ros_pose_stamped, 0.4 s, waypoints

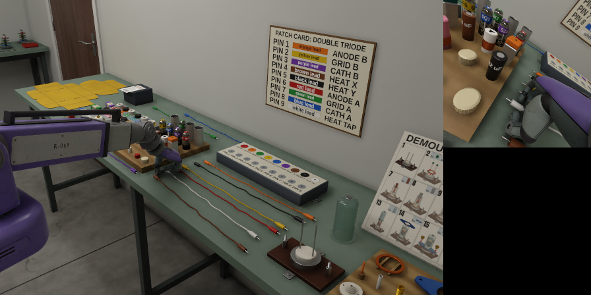R 688 114 -3, -2 13 -99, 97 -23 -5, 7, tips 17 29 104, 18 66 105, 6 36 87, -9 31 78, -18 32 70. Base. Camera -177 -829 708, 70 56 -43, 63 -78 1
pose: {position: {x: 0.6877, y: 0.1143, z: -0.0031}, orientation: {x: -0.784, y: -0.617, z: -0.032, w: 0.058}}
gripper: {position: 0.0067}
thumb: {thumb_x: 0.0173, thumb_y: 0.0293, thumb_z: 0.1037}
index: {index_x: 0.0178, index_y: 0.0658, index_z: 0.1047}
middle: {middle_x: 0.0061, middle_y: 0.0362, middle_z: 0.0869}
ring: {ring_x: -0.0087, ring_y: 0.0315, ring_z: 0.0780}
little: {little_x: -0.0182, little_y: 0.0318, little_z: 0.0702}
base: {forward: 0.0000, left: 0.0000, turn_left: 0.000}

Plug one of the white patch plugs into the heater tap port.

pose: {position: {x: 0.6898, y: 0.1142, z: -0.0059}, orientation: {x: -0.784, y: -0.617, z: -0.032, w: 0.058}}
gripper: {position: 0.0074}
thumb: {thumb_x: 0.0172, thumb_y: 0.0291, thumb_z: 0.1038}
index: {index_x: 0.0169, index_y: 0.0673, index_z: 0.1066}
middle: {middle_x: 0.0060, middle_y: 0.0363, middle_z: 0.0875}
ring: {ring_x: -0.0088, ring_y: 0.0314, ring_z: 0.0775}
little: {little_x: -0.0176, little_y: 0.0320, little_z: 0.0706}
base: {forward: 0.0000, left: -0.0001, turn_left: 0.000}
